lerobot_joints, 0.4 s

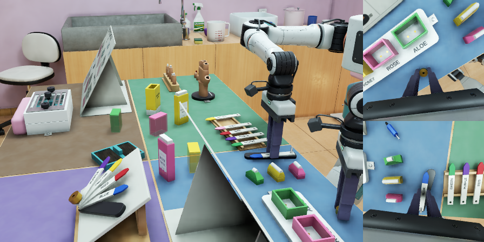R joints 94 21 -95 92 -86 86 -90, 467 -61 842, 0 0 -100, -34 -94 0, 17. L joints 114 35 -127 92 -70 68 6, 502 215 836, 0 0 -100, -65 -76 0, 25. Torso joints 277. Base. Camera 1124 647 1342, -42 -82 -40, -89 46 -1
{"right_j1.pos": 94.0, "right_j2.pos": 21.3, "right_j3.pos": -95.4, "right_j4.pos": 91.6, "right_j5.pos": -86.5, "right_j6.pos": 86.0, "right_j7.pos": -90.5, "right_grip.pos": 13, "left_j1.pos": 114.1, "left_j2.pos": 35.3, "left_j3.pos": -126.5, "left_j4.pos": 92.0, "left_j5.pos": -69.8, "left_j6.pos": 68.4, "left_j7.pos": 6.1, "left_grip.pos": 20, "t1.pos": 276.9, "forward.pos": 0.0, "left.pos": 0.0, "turn_left.pos": 0.0}

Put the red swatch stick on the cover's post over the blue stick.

{"right_j1.pos": 94.0, "right_j2.pos": 21.4, "right_j3.pos": -95.4, "right_j4.pos": 91.6, "right_j5.pos": -86.5, "right_j6.pos": 86.0, "right_j7.pos": -90.4, "right_grip.pos": 26, "left_j1.pos": 116.7, "left_j2.pos": 35.7, "left_j3.pos": -125.5, "left_j4.pos": 91.9, "left_j5.pos": -67.9, "left_j6.pos": 71.4, "left_j7.pos": 8.5, "left_grip.pos": 0, "t1.pos": 277.0, "forward.pos": -0.2, "left.pos": 0.1, "turn_left.pos": 0.0}
